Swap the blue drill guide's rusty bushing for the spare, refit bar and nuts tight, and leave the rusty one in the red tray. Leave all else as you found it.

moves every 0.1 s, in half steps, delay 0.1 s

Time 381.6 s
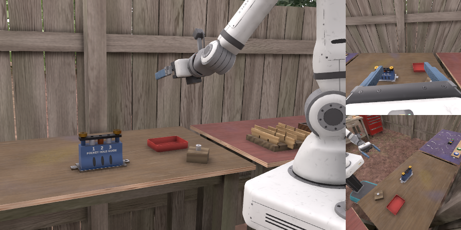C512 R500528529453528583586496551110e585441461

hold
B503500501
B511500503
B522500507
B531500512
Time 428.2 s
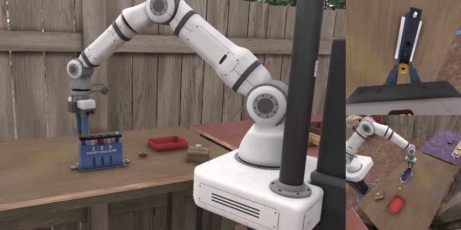C512 R422586551501600500581500441027e494479518

R500498502498386502500
R500498502498386502500
R500498502500388500500
R498498502500388500500
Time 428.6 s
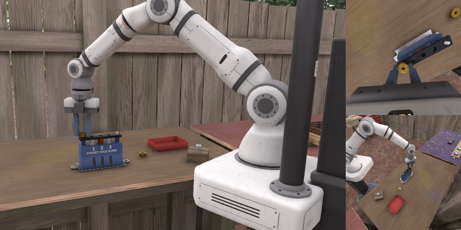C512 R422586551500600500598500520027e494479518

R498498502500386502500
R498498502500394502510
R498498502500432502500
hold
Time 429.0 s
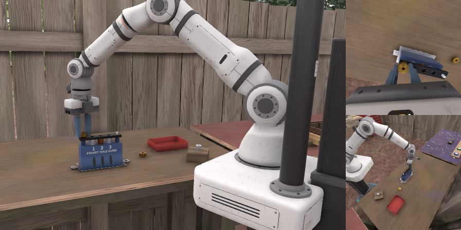C512 R422586552500600500562500578032e494478518

R498500500498496500500
R500500500
R500500500500500500500
hold
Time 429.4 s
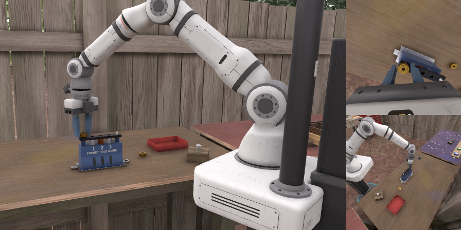C512 R422586552500600500561500580037e494479519

hold
hold
R502500500500546500500
R502500500500592500500
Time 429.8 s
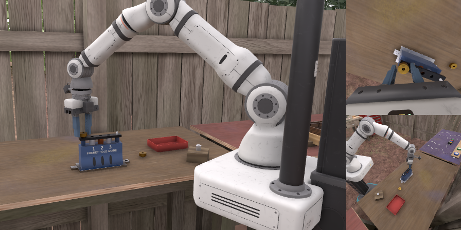C512 R422586552500600500570500572037e494479518

R502498500502612500500
R500498500502614498500
R500500500500614498500
R500502500500614500500
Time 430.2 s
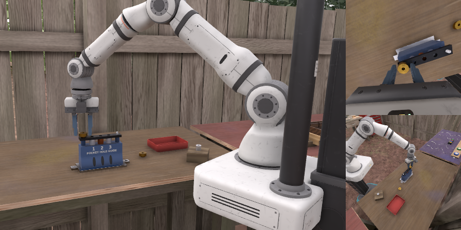C512 R422586552500600500600500497037e494479518

R500500500502614500500
R500498498502614500500
R500498498500614500500
R502500500500614498500
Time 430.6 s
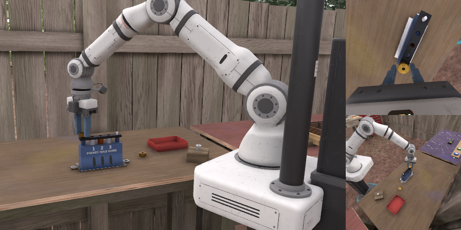C512 R422586552500600500565500424037e494478518

R502500502500614498500
R500500500500614500500
R500498500500614500500
R500498500502614500500
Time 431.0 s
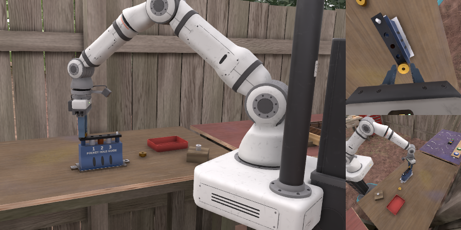C512 R422586552500600500486500401037e494478518

R500500500502614498500
R500500498500614498500
R500500500500614500500
R500500500500614500500
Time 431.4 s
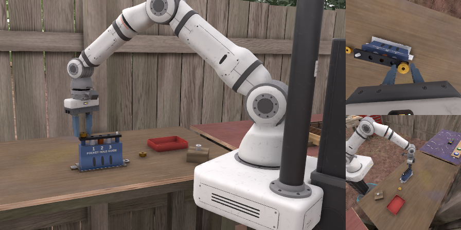C512 R422586552500600500417500444037e494479518

R500500500500614500500
R500500500502614500500
R502498500502614498500
R502498498500614500500
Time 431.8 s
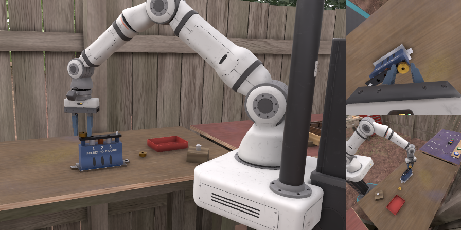C512 R422586552501600500403501524037e494479518

R500500500500614500500
R500500500500614500500
R500500500502614498500
R500498500502614498500
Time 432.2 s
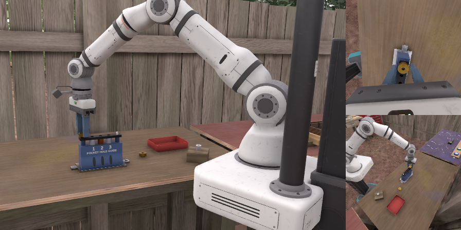C512 R422586552500600500453500588037e494479518

R500500500502614500500
R500500500500606500500
R500500500500568500500
hold
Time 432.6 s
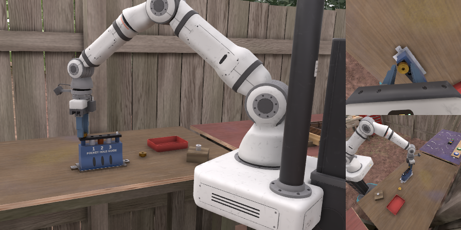C512 R422586552500600500521500598037e494479519

hold
R502498500500500500479
hold
hold
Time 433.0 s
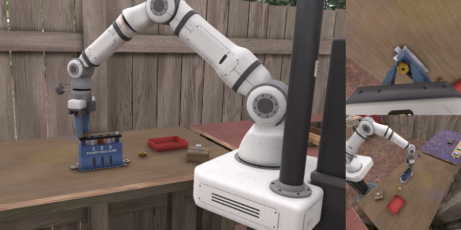C512 R422586552500600500523500597030e494478518

R500500500
R500500500500492500500
R500500500500452500500
R500500500500410500500
